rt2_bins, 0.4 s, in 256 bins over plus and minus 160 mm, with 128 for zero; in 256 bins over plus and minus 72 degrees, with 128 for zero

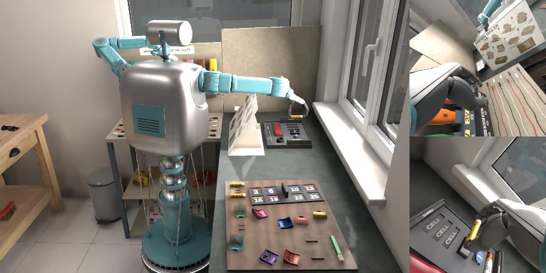R 525 -549 118, 0 0 -100, 38 -92 0, 60, tips 15 10 124, 21 85 125, 4 85 125. L 371 160 353, 0 0 -100, -58 82 0, 30, tips 15 -24 125, 21 -69 125, 4 -69 125. Base. Camera -1314 -866 878, 81 40 -44, 42 -90 -5

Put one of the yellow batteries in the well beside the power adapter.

0 137 138 108 128 128 128 134 128 128 128 128 128 128 128 128 128 128 128 128 128 128 128 176 128 128 128 128 128 128 128 128 128 128 128 128
